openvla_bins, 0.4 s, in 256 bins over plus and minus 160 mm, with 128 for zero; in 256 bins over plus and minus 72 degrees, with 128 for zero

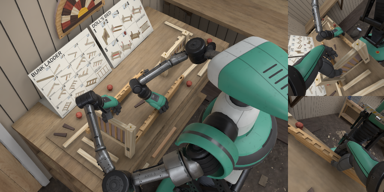R 87 50 1490, 13 43 89, 93 25 -26, 18, tips 17 31 124, 21 65 125, 3 62 126, -12 59 121, -27 59 109. L -144 89 1243, -5 64 76, -66 55 -51, 47, tips 15 -16 124, 21 -78 125, 4 -78 125, -12 -80 121, -27 -82 110. Base. Camera 1320, 0 -58 -82

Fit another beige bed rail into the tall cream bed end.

128 128 128 128 128 128 9 128 128 128 128 128 128 128 128 128 128 128 128 128 128 128 127 139 143 128 128 128 88 128 126 128 128 133 128 128 133 128 128 132 128 128 131 128 128 128 128
